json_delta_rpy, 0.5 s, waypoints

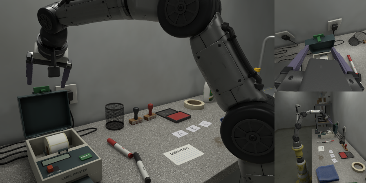R 586 179 256, 67 -1 -74, -22 -96 -19, 80. Camera -57 316 407, 77 -57 -28, -59 -81 2

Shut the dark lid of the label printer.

{"arm": {"position": {"x": 39.9, "y": 0.7, "z": -5.2}, "rotation": {"roll": -13.8, "pitch": -11.2, "yaw": 12.9}}}
